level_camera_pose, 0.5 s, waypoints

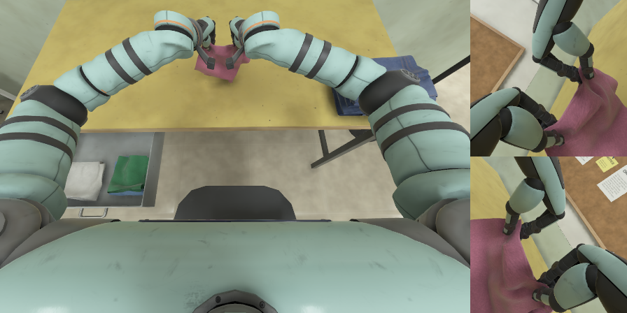R 8 362 497, 0 91 42, -39 -39 84, 0, tips 14 29 104, 18 41 105, 3 42 106. L -79 362 497, 0 91 42, -39 39 -83, 3, tips 12 -29 106, 18 -46 107, 2 -45 105. Base. Head 0 63. Camera 1322, 0 95 32, 100 0 0
R502591374500591542461461584000t500500500i500500500m500500500 L480591374500591542461539417003t500500500i500500500m500500500 B500500500 E500500

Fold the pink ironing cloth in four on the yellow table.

R502597364500588547461457582000t503535481i495476486m502487492 L480597364500588547461543419000t506461478i497528485m502511494 E500499
